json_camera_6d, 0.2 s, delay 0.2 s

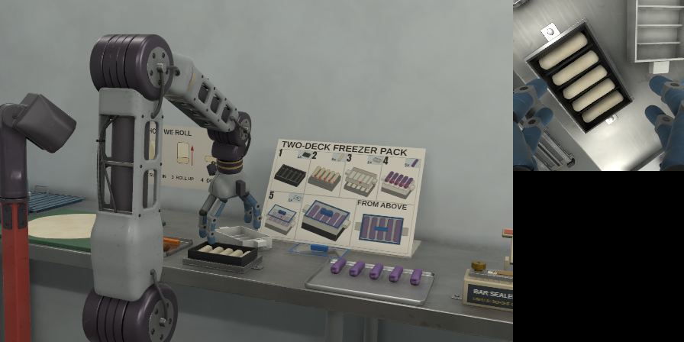R -62 134 1466, -1 92 39, 81 -22 55, 109, tips 18 -62 146, 18 63 147, -18 63 147, -18 -63 147. Base. Camera 432, 3 -99 -14
{"arm": {"position": [-0.062, 0.134, 1.466], "rotation": [-0.592, -0.319, 0.740, 0.806, -0.225, 0.548], "gripper": 0.109, "thumb": [0.018, -0.062, 0.146], "index": [0.018, 0.063, 0.147], "middle": [-0.018, 0.063, 0.147], "ring": [-0.018, -0.063, 0.147]}, "base": [0.000, 0.000, 0.000]}

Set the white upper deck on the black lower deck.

{"arm": {"position": [-0.070, 0.136, 1.467], "rotation": [-0.766, -0.211, 0.608, 0.642, -0.195, 0.741], "gripper": 0.110, "thumb": [0.018, -0.062, 0.147], "index": [0.018, 0.062, 0.147], "middle": [-0.018, 0.063, 0.147], "ring": [-0.018, -0.063, 0.147]}, "base": [0.000, 0.000, 0.000]}
